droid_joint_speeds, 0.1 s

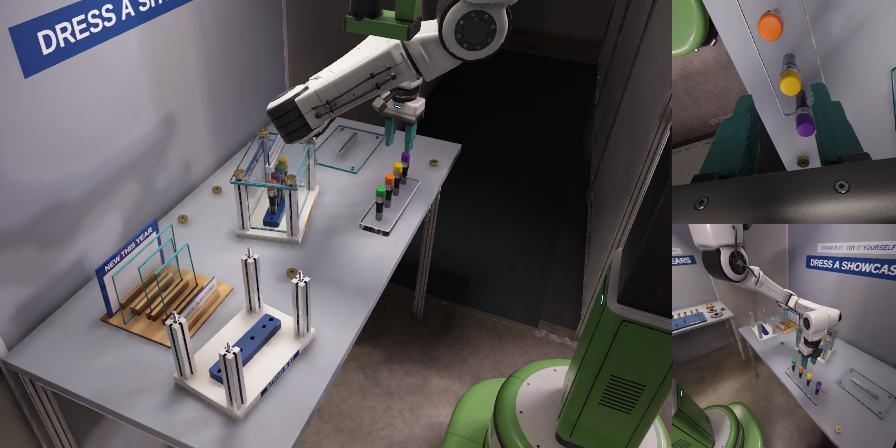R joints -19 56 102 123 -56 -99 -6, 513 -246 185, 0 0 -100, 99 -15 0, 42. Torso joints 569. Base. Camera 134 971 906, 32 -72 -61, -91 -42 1

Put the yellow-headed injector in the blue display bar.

[0.00, 0.00, 0.00, 0.00, 0.00, 0.00, 0.00, 0.55, 0.000, 0.000, 0.000, 0.00]
